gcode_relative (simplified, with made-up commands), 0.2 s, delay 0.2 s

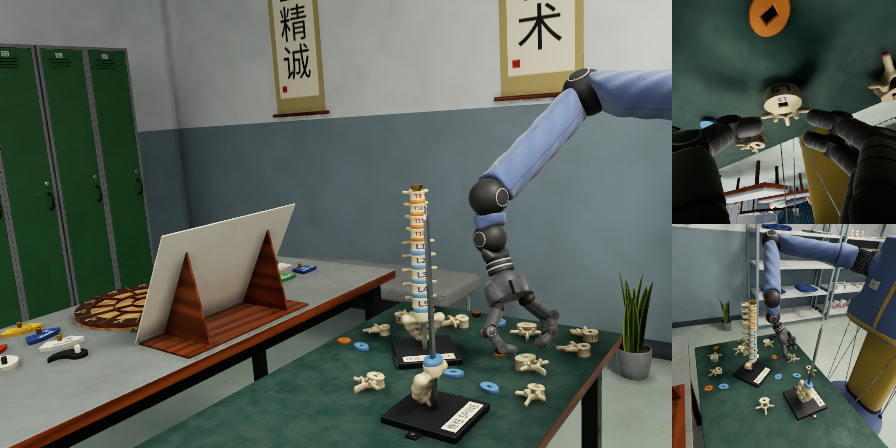R 546 -138 49, -41 22 -88, -63 -77 10, 51, tips 0 -37 161, 15 36 162, -15 36 162. Base. Camera 56 1116 596, 62 -77 -18, -79 -61 -7

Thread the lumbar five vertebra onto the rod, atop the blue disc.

G91 G1 X-0.3 Y-0.5 Z-7.0 A0.0 B0.0 C0.0 S50.7
